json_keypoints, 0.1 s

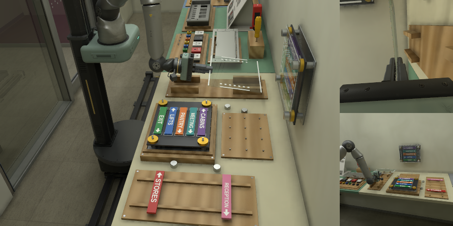R 554 -313 95, 99 0 -12, -12 0 -99, 4. Base. Camera 612 -1561 786, -16 79 -59, 99 14 -7
{"arm": {"points": [434.4, -312.5, 109.9, 555.0, -312.5, 106.7, 552.0, -312.5, 83.3]}, "base": [0.0, 0.0, 0.000]}

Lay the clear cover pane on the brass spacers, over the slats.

{"arm": {"points": [411.3, -345.6, 127.7, 531.7, -345.6, 125.7, 529.7, -345.5, 105.8]}, "base": [0.0, -0.1, 0.000]}
